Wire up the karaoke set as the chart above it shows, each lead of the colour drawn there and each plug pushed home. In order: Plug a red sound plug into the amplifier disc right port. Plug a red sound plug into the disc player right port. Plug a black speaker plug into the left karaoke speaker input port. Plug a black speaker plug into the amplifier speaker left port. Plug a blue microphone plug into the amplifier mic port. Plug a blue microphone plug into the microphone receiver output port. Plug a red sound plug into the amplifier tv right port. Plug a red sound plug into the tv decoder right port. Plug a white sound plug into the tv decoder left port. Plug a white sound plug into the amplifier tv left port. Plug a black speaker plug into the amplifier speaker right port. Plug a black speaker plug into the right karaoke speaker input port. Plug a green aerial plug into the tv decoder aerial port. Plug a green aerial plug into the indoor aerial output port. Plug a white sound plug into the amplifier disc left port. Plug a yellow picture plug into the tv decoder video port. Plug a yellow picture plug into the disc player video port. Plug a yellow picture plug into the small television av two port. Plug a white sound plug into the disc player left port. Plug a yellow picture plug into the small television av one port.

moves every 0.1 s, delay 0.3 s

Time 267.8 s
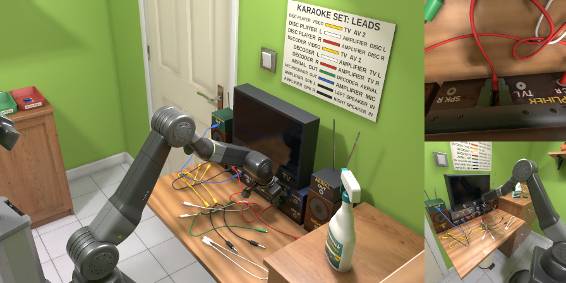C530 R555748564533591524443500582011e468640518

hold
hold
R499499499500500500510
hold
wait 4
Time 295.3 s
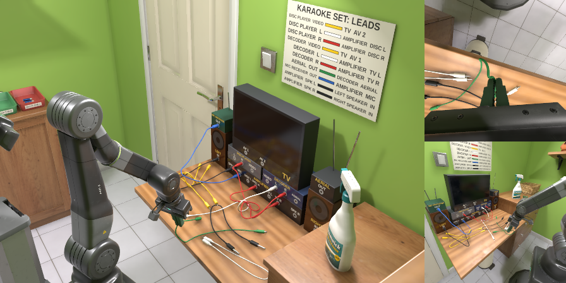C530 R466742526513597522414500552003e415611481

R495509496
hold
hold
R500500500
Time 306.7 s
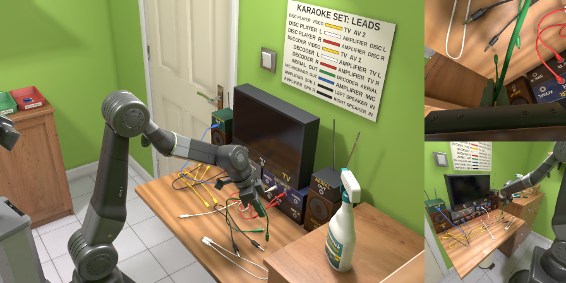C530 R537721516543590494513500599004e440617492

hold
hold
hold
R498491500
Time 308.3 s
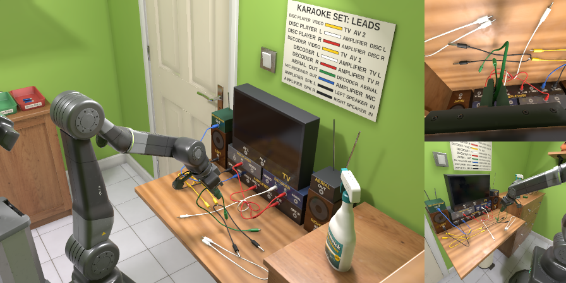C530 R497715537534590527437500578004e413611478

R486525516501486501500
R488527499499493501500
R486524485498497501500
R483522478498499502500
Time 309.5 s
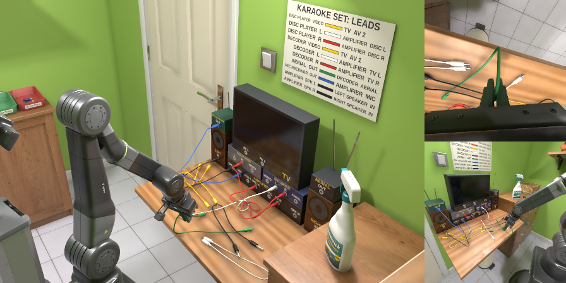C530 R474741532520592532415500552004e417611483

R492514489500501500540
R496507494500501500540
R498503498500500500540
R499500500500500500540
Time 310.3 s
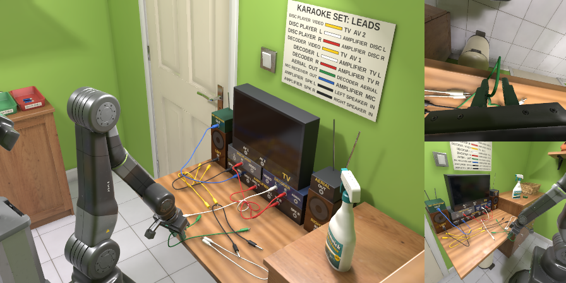C530 R467751525520593531416500554035e422612489

hold
hold
hold
hold
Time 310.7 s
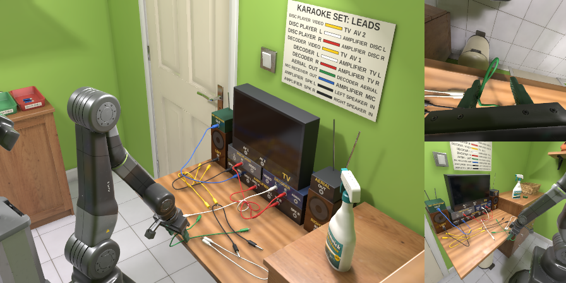C530 R468752525520593531416500555054e422612489

hold
hold
R501500500
hold
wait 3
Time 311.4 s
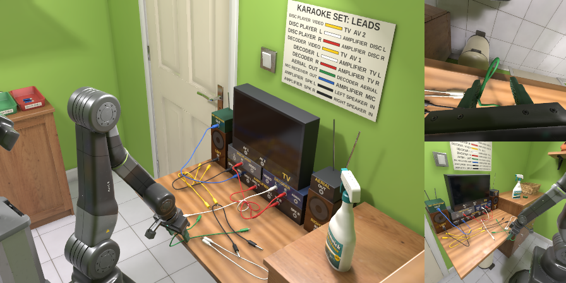C530 R468752525520593532416500555054e422612489

R499493499
R499485499
R499476498
R499469498
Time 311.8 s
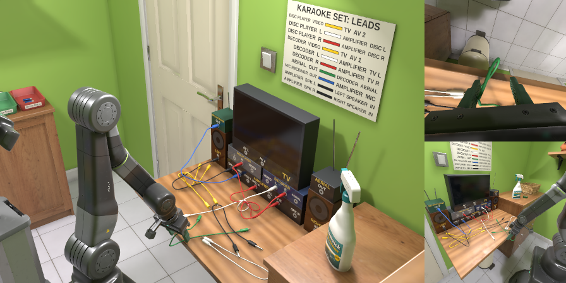C530 R468750525520593531416500554054e421612488

R498465497
R498466498
R499474498
R500483499
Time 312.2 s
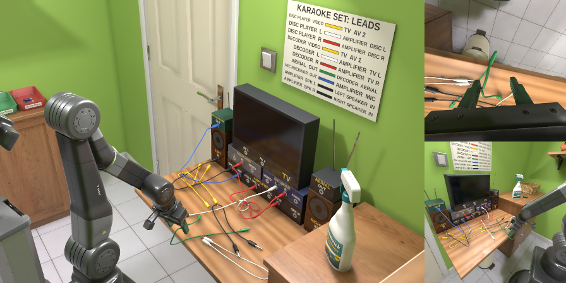C530 R467737524520593532416500555054e408610472

R500491500
hold
hold
hold
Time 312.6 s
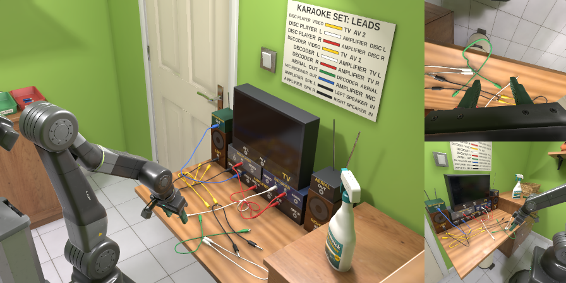C530 R467729523521593532416500555054e402611464

hold
R501496503500495500500
R502490508500488500495
R503481513501479500500
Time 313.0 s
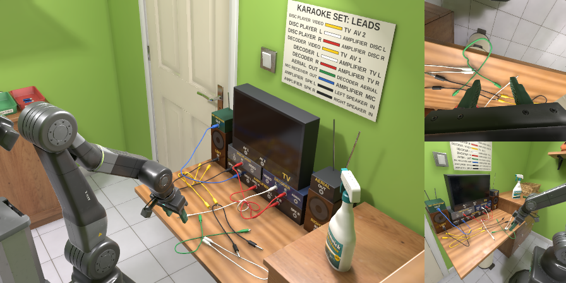C530 R467729523520593531416500555054e402611464

R505474518501470500491
R506469522501464500500
R506468523501460500487
R506474523501459500500
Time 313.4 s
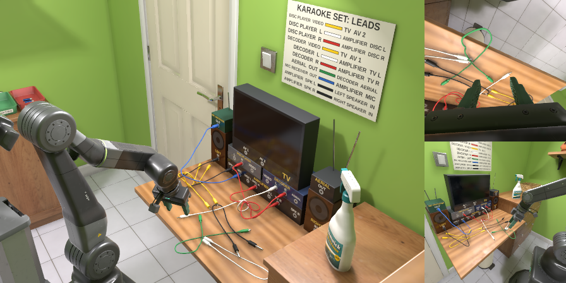C530 R468721529510592537403500526053e401611465

R507482523501459500495
R507494522502458501500
R506505521502458501495
R507518520501459501500
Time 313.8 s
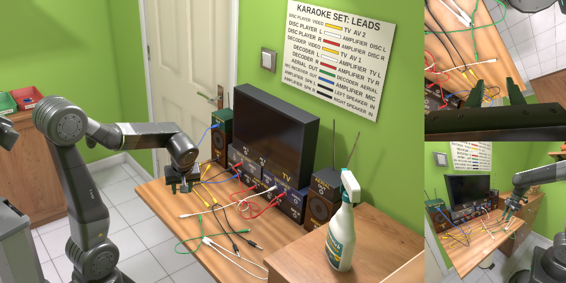C530 R471710538489592538404500473035e407610471

R507528520501459501496
R507538519501460501500
R507544518501460501496
R507544516501463501500
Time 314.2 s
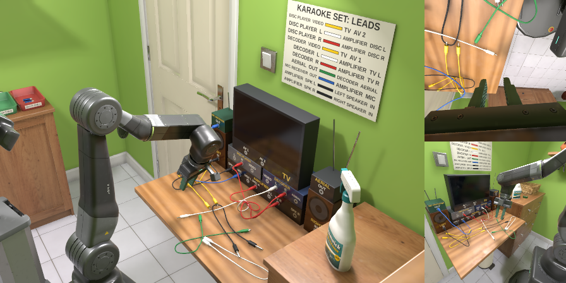C530 R474715547466591525440499420026e424612487

R507539514501468501500
R505528510501476500500
R503517506500485500500
R501507502500493499500
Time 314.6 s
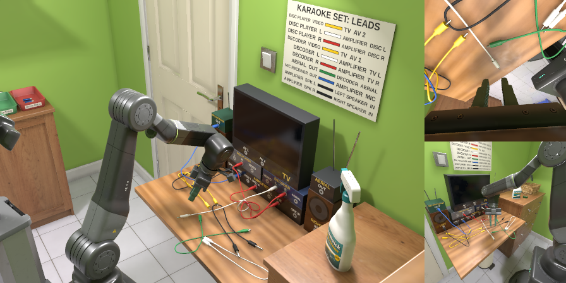C530 R478736556456590500500500400022e445624513

R500502500
hold
hold
hold
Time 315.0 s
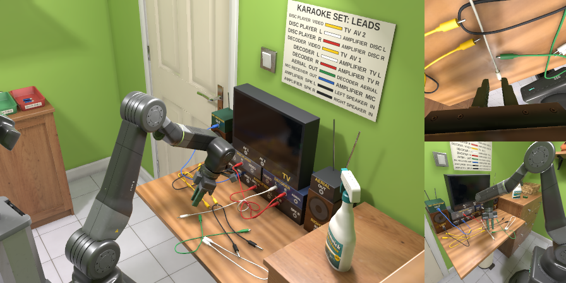C530 R479740557457590493515500401022e447628518

hold
hold
R499499499
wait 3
R495503498500498500500
R489508496500495500500
R484514494500492500500
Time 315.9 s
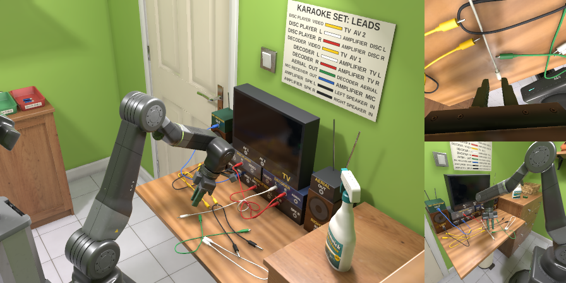C530 R478740557457590494514500401022e447628518

R480518493500491500500
R482519494500492500500
R488518495501495500500
R494515497501497500500
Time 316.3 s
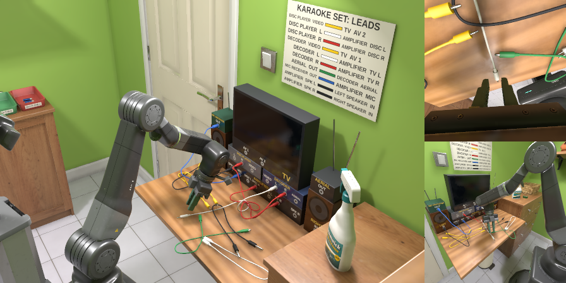C530 R473745555457590490523500403022e446628519

R498511498500499500500
R499505500
hold
hold
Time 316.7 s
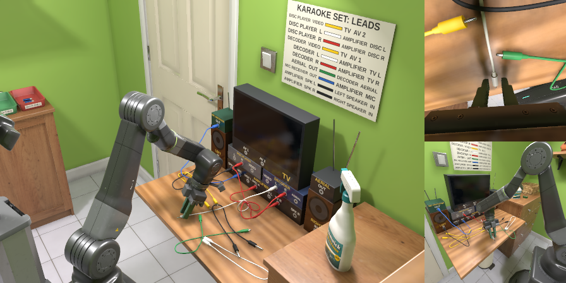C530 R469753554458590487530500405022e445629522

R500500499500500500478
hold
hold
hold
hold
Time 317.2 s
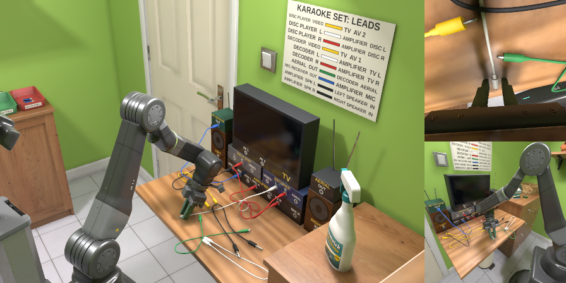C530 R469754554458590487530500405022e446630523

hold
hold
hold
R500491499
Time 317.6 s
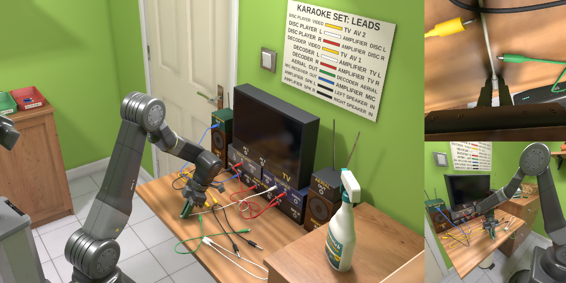C530 R469754554458590487530500405011e446630523

R500481500500502500500
R504472501501511500500
R510467503501522500500
R516470504501533500500
R521477507501541500500
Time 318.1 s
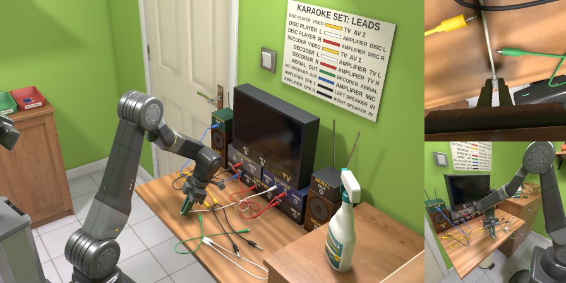C530 R469748554458590488526500404011e445628521

R527482509502544500500
R531485510502544499500
R537488512501544499500
R542491515501545499500
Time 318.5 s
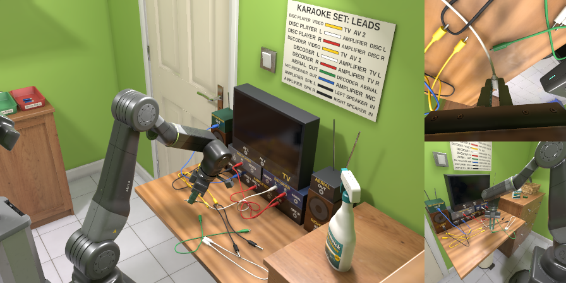C530 R479736558460590517465502407011e443622508

R548494517501545498500
R552494517501544497500
R553487516500544497500
R551476514500543498500
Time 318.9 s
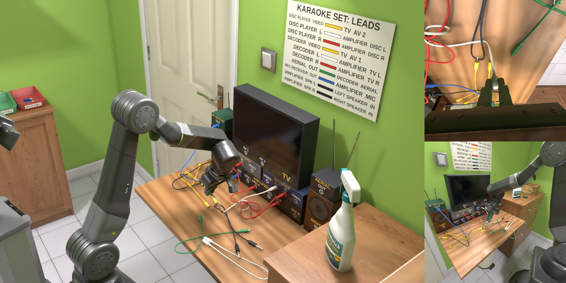C530 R498732564482590540413504451011e445621504

R542462508500539498500
R534455503500535498500
R532466500499536498500
R533488498498538498500
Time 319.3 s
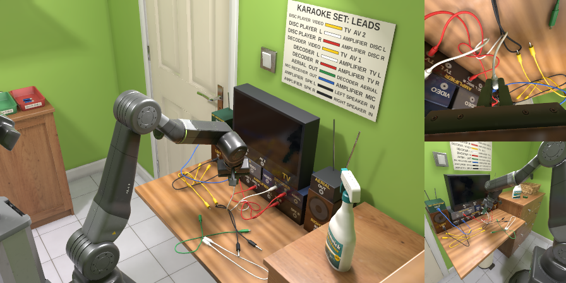C530 R520721570511590542401506513011e444621504

R529520498499534498500
R522545498499528498500
R517556498499522499500
R513554498499518499500
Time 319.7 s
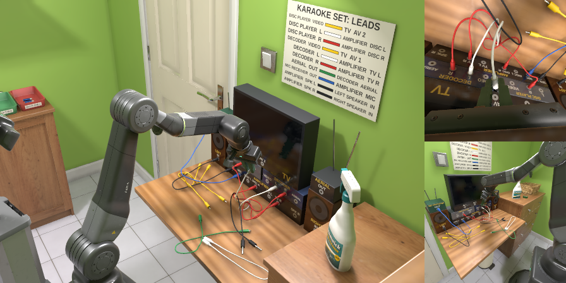C530 R533714570531590530419508558011e443621506

R508548498500511499500
R503539499500504499500
R504527501
R505516503500501500500
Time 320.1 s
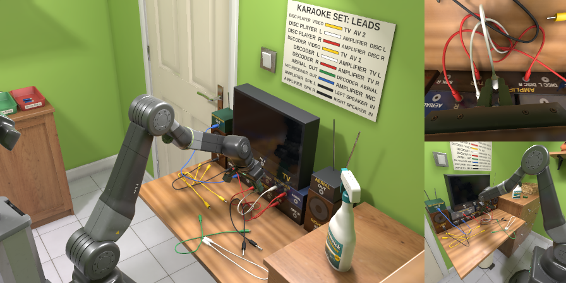C530 R541739569540590518442510581011e455632519

R503507502
hold
hold
hold
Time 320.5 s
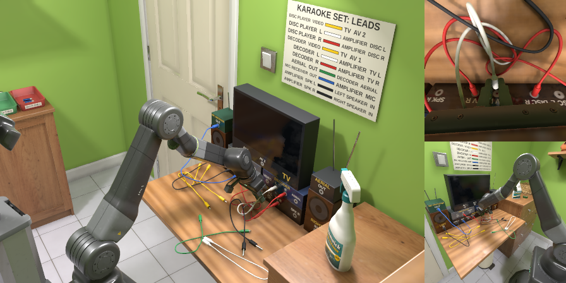C530 R543748570540590517443510582011e459636523

R503499502
R506499505
R506500504
R505499503
R504499503
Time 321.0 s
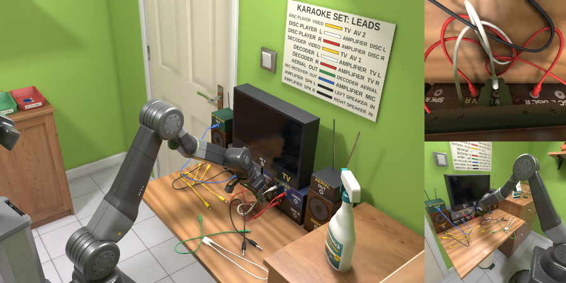C530 R543748571541590517443510582011e459637523

R503499503
hold
hold
hold
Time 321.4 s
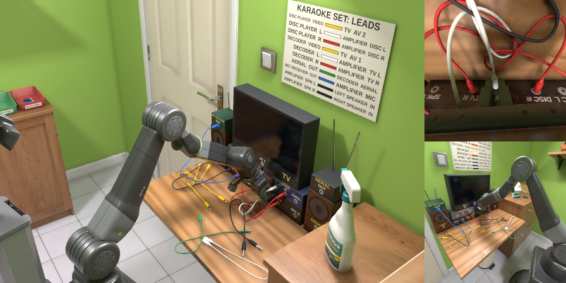C530 R546748573540590517443510582011e461639524

R503499502
R506499504
R507499505
R507499505501499499500
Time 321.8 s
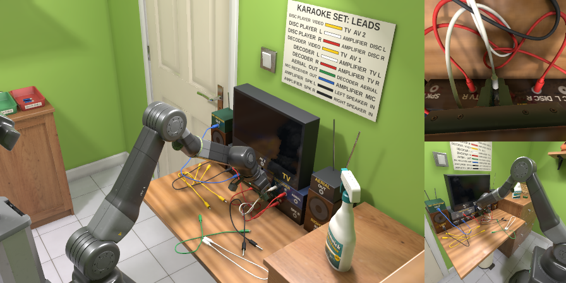C530 R547748573540590516443510582011e461639524

R509500506
R509500507
hold
R507499505
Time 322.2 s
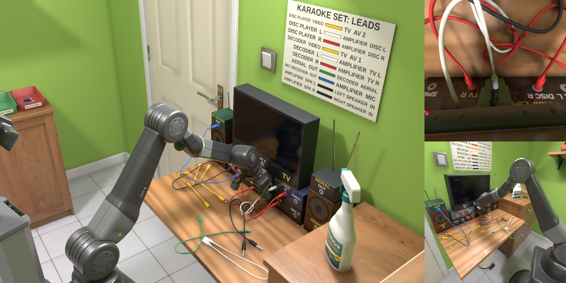C530 R548748574540590516443510581011e462640525

R504499503
R502499501
R501499501
hold
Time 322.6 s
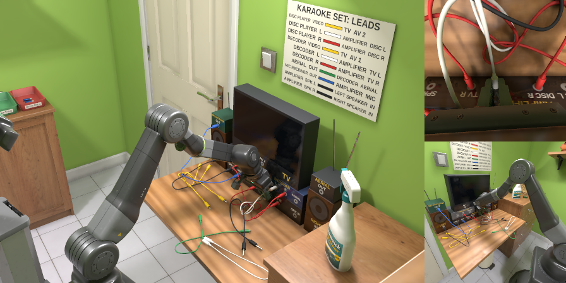C530 R548748574539591516443510581011e463641525

hold
R500499499500500500500
hold
hold
hold
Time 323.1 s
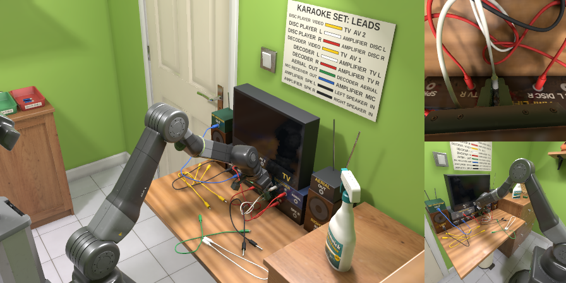C530 R548748574540590517443510581011e462640525

R499499499
hold
hold
hold
R499499499500500500510
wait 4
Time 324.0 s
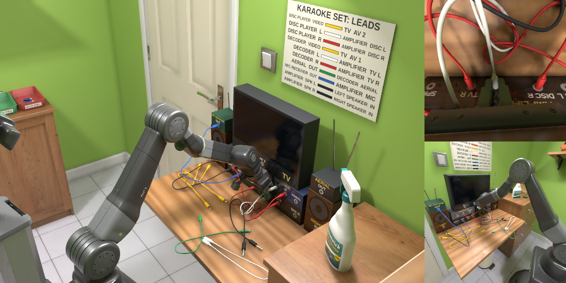C530 R548748574540590517443510581021e462640525

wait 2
R499498500
R497492498501500499500
R493485495501501499500
R488474490500504499500
R486464485500508500500
R487455479501518501500
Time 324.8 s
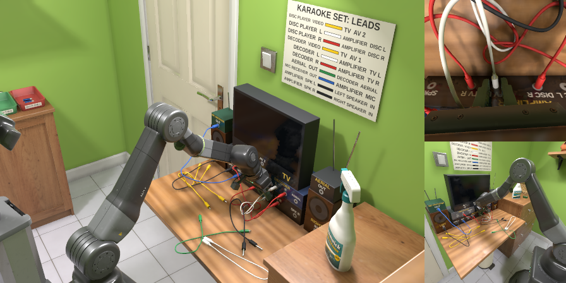C530 R548746574540590517443510581021e461639524

R490451474501529501500
R490458468501537500500
R488468464501542500500
R487480462501545500500
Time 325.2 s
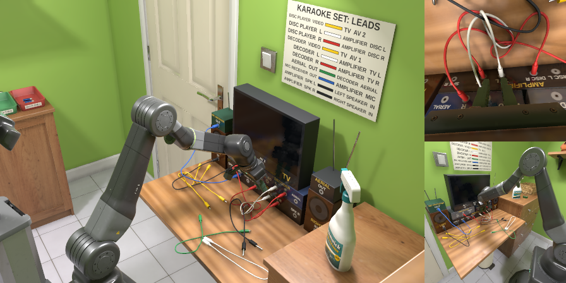C530 R543731568542590512456509589021e453630517

R486488462502546500500
R485495463502545499500
R485499463501545499500
R485505463500545499500
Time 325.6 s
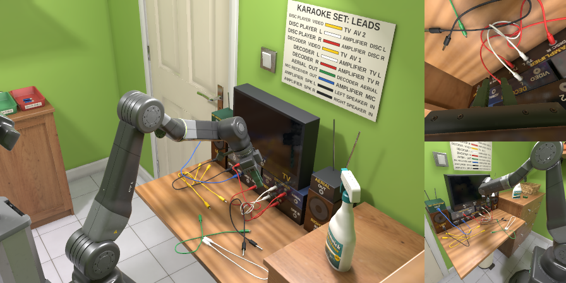C530 R538717552542590487516507598021e446625512

R484511464500545499500
R483521465501545499500
R483531466500543498500
R486540472499537498500
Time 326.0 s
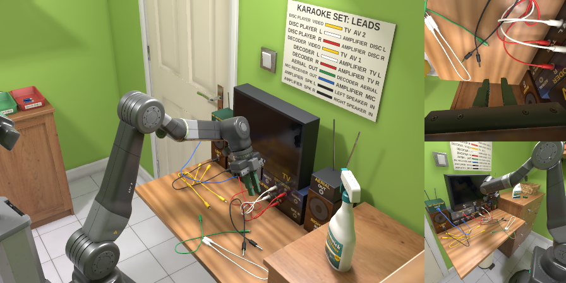C530 R531717534523590463581503559021e449625510

R489543479500529499500
R492534486500519500500
R495520491500511499500
R496509496500506499500
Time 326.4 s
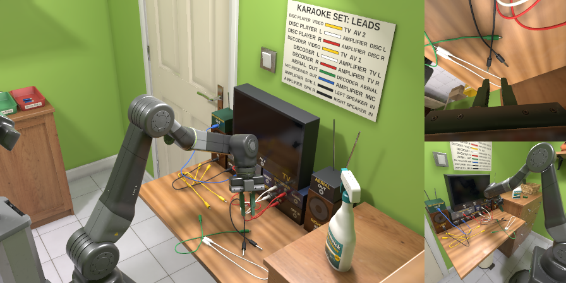C530 R525730522503590456600501508021e455628511

hold
hold
hold
hold
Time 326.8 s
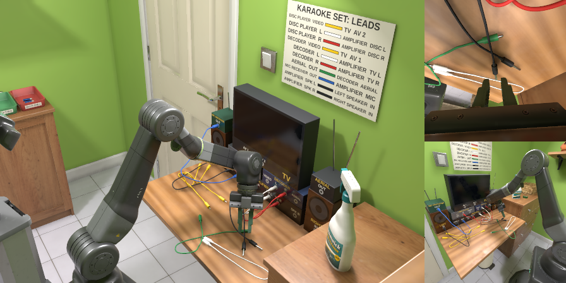C530 R523741518494590456599500487021e460632512

R499507495500499500500
R499515491
R498522490
R497524491500499500500
R498520494
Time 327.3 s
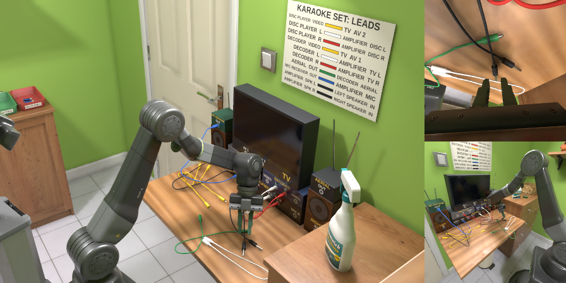C530 R523743517494590456599500487021e461632512

R499514498
R499507500
R499502500
hold
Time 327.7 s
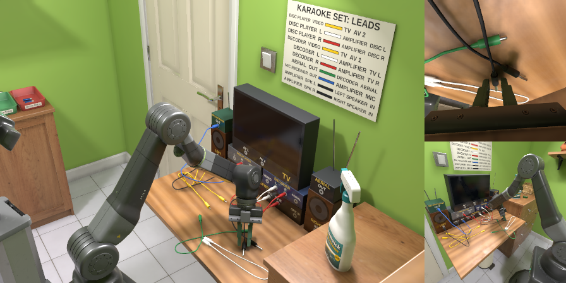C530 R522753513494590456599500488021e465636514

R499499499500500500479
hold
hold
hold
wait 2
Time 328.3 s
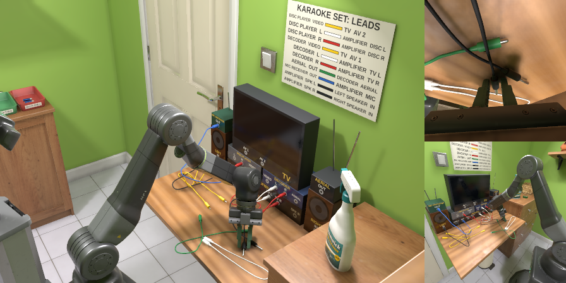C530 R522754513494590456599500488021e465636514

hold
hold
R499491500
R500481500500498500500
R505474500500488500500
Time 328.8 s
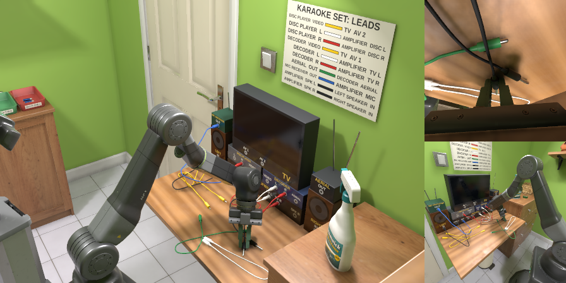C530 R522754513494590456599500488013e465636514

R510472501500475500500
R514478502500465499500
R517486502499458499500
R519488504499455499500
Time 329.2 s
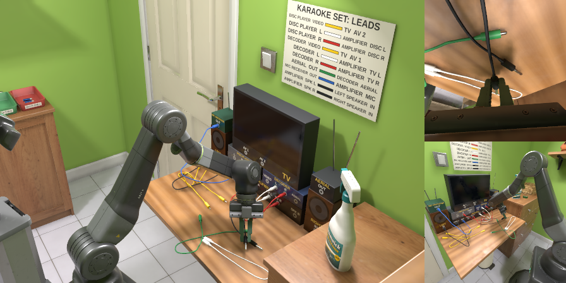C530 R525744514503590456600501508013e460631511

R519485506499454499500
R519479508500454499500
R520473512500455500500
R521467516500456499500
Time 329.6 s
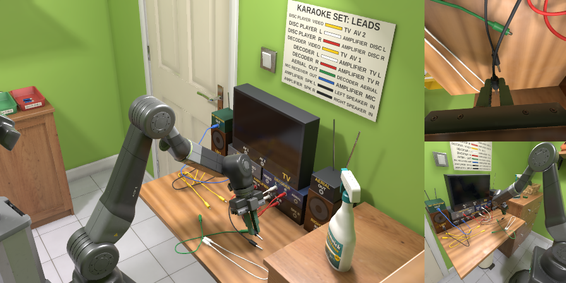C530 R532738515528589464579500562013e454627507

R521466520500457499500
R520485521500459499500
R519511521500460499500
R517533521500462499500
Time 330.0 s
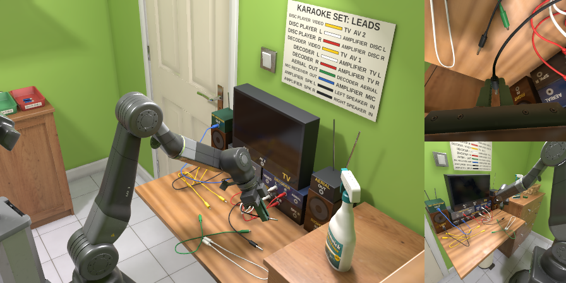C530 R542726522545589490521500598013e447621499

R515547519500466499500
R515547517500474499500
R518537516501483500500
R517523515500490500500
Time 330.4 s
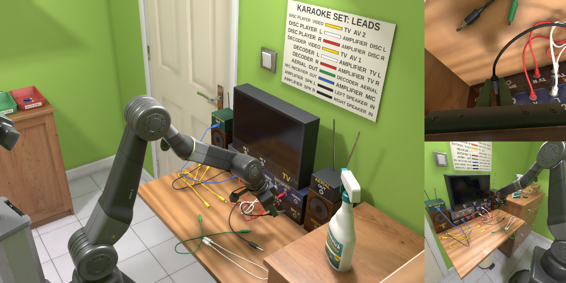C530 R550733531544588517463500593013e453623499

R514510512
R508501507
R503499502
hold
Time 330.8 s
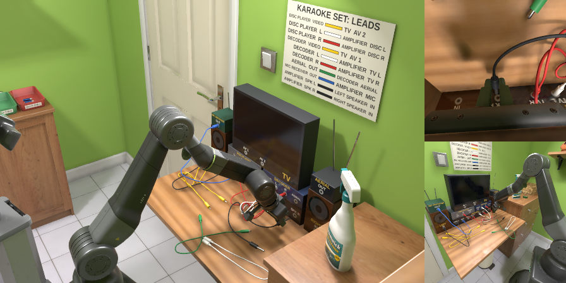C530 R559748539539588527443500582013e469634505

R499499500
hold
hold
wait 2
R498499500
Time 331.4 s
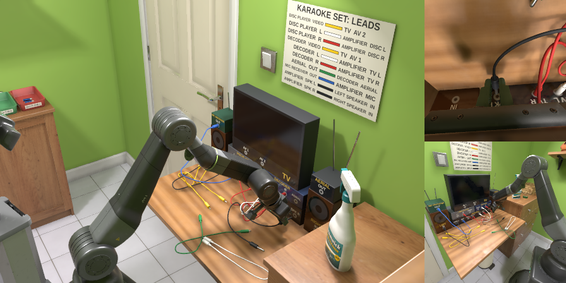C530 R559748540539588527443500582013e469635506

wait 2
R500499500
R503498502500500501500
R506498505
R507499505
R505499504
R504498503500500500500
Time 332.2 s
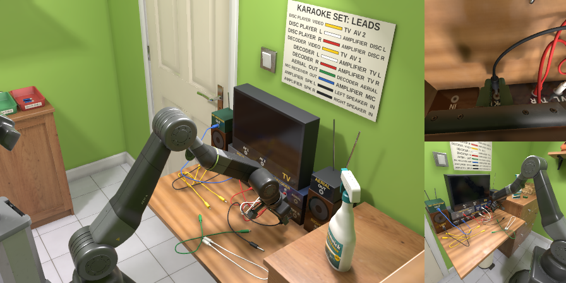C530 R561748540538588527443500582013e470635506

R504499503
hold
hold
hold
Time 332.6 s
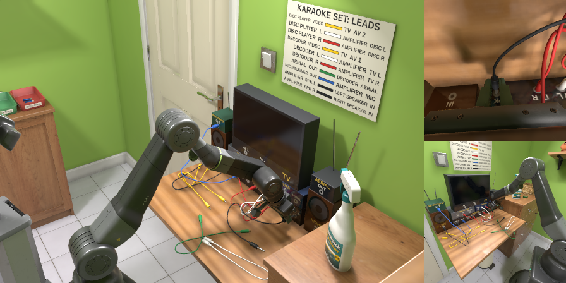C530 R563748542538589527443500582013e471637507

R499499500
hold
R502499502
R505499504
R507499505
